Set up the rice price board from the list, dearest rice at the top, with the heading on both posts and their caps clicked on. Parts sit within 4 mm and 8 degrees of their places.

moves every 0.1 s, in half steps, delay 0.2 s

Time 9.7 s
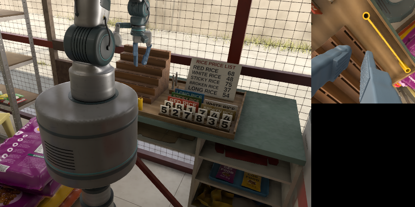C527 R485596532499600500403499476020e462456478

R597482451499464497500
R597482450499464497500
R597482450499466497500
R593482453499466497500
R588484455499468497500
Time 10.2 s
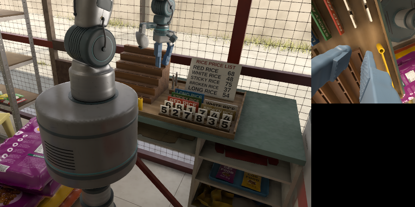C527 R510592519499600500416499446020e469456472

R575486462500472497500
R559488469497478497500
R540490478497484497500
R526492486499490499500
R510496493
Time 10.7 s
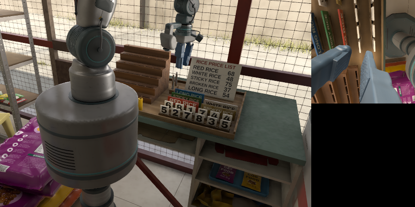C527 R530589510499600500432499427020e476457470

R503498497
R499498499500500497500
hold
hold
hold
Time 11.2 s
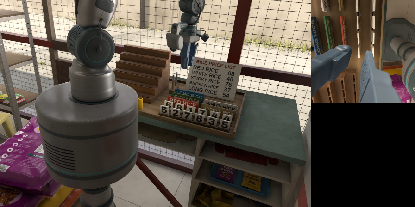C527 R533589508500600500434500425020e476457470

hold
R496496501
R494496500
hold
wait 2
R507504499500498500500
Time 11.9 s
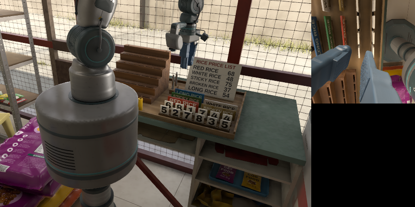C527 R533589509500600500434500425020e476457470

R519514497500496500500
R536528498500492500500
R550540497500490500500
R564550496500486500500
R575558494500484500500
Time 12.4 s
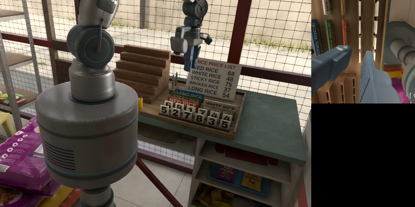C527 R540594508500600500438500422020e484461473

R579562495500484500500
R580564495500484497500
R580564494501484497500
R579562495501484497500
R573564494501484497500
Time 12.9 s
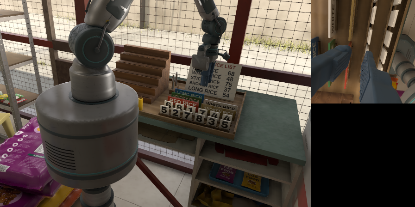C527 R561611507499600500450499413020e505475479

R563564495501486497500
R547558496501490497500
R530550499499494498500
R513536499
R502524499
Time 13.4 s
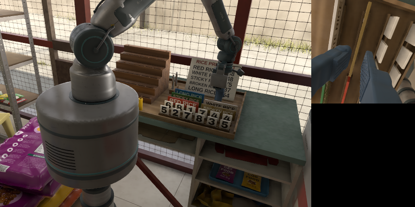C527 R576628507499600500460499409020e520490481

R497510499501500497500
hold
hold
hold
R498508501
R499520503
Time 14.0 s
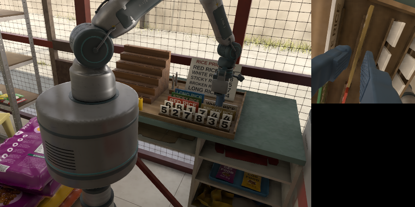C527 R577631507500600500460500408020e522492482

R500536504
R502542505
R502538504502500499500
R499524503
R497508499
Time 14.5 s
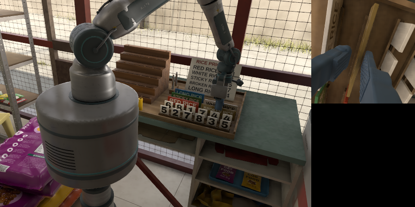C527 R577640508499600500460500408020e526499484

hold
hold
R497498499500500500480
hold
hold
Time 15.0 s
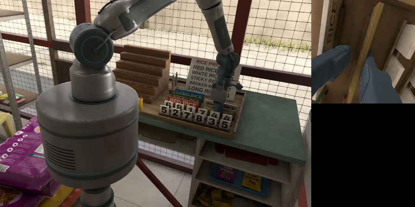C527 R577642508500600501460500408020e526500484

hold
hold
hold
R497488499
R497476499
R494456501
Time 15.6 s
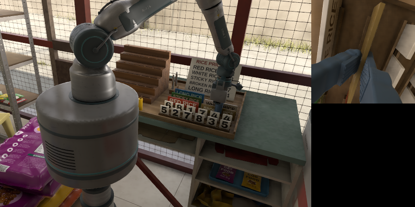C527 R577642508500600500460500408005e526499484

R488434503
R470420511
R444420521
R419436530
R404458536
